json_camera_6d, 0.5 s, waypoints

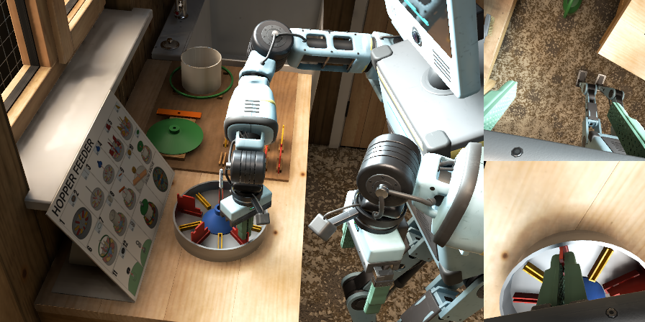R 6 167 1333, -3 74 67, -80 38 -46, 3. L 176 166 850, -4 74 67, -15 -67 73, 110. Base. Camera 1082, 4 -74 -67
{"right": {"position": [0.006, 0.167, 1.333], "rotation": [0.598, 0.551, -0.582, -0.801, 0.381, -0.462], "gripper": 0.003}, "left": {"position": [0.176, 0.166, 0.850], "rotation": [-0.988, 0.071, -0.134, -0.147, -0.665, 0.732], "gripper": 0.110}, "base": [0.000, 0.000, 0.000]}

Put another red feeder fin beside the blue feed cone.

{"right": {"position": [0.006, 0.168, 1.333], "rotation": [0.598, 0.550, -0.583, -0.801, 0.382, -0.461], "gripper": 0.022}, "left": {"position": [0.176, 0.166, 0.850], "rotation": [-0.988, 0.070, -0.135, -0.147, -0.665, 0.732], "gripper": 0.110}, "base": [0.000, 0.000, 0.000]}
